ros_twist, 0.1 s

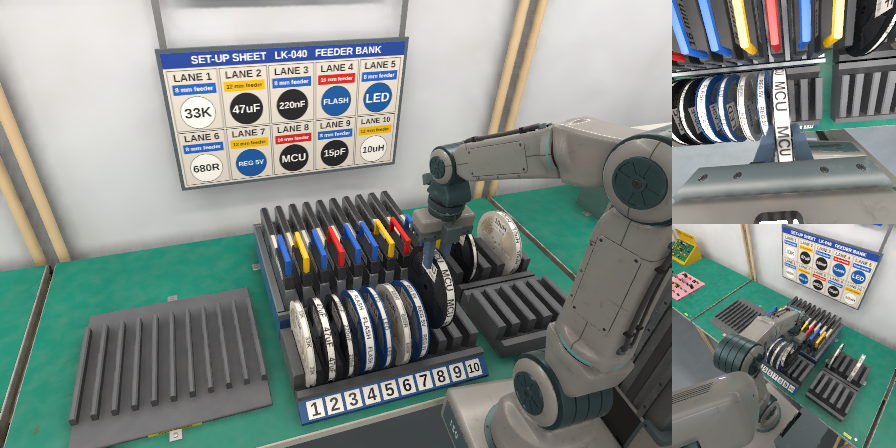R 155 -304 227, 0 0 -100, -99 -11 0, 21. Base. Camera 507 362 827, -17 -80 -58, -98 19 3

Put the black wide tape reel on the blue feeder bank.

twist: {linear: {x: 0.005, y: -0.002, z: -0.049}, angular: {x: -0.04, y: 0.02, z: 0.00}}
gripper: {position: 0.000}
cmd_vel: {linear: {x: 0.000, y: 0.000}, angular: {z: 0.00}}
